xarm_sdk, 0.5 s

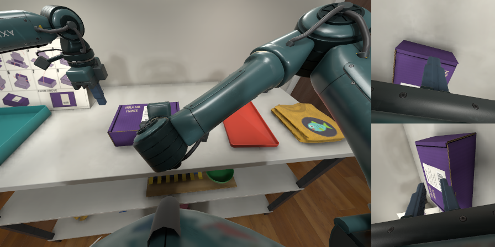R 423 28 929, 86 7 -50, -50 -3 -86, 27. L 525 226 943, 3 1 -100, 100 5 3, 0. Base. Head -6 42. Camera 113 -9 1191, 74 -8 -67, -10 -99 0
right.set_servo_cartesian([422.9, 28.2, 928.8, -120.3, 0.5, -85.5])
right.set_gripper_position(206)
left.set_servo_cartesian([525.3, 226.2, 943.3, 178.1, -0.5, 92.7])
left.set_gripper_position(0)
base.move(0.0, 0.0, 0.0)
head.move(-6.0, 42.1)

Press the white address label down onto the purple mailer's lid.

right.set_servo_cartesian([392.2, -24.6, 955.8, -127.5, 0.5, -82.4])
right.set_gripper_position(213)
left.set_servo_cartesian([525.5, 226.5, 943.6, 178.1, -0.5, 92.7])
left.set_gripper_position(3)
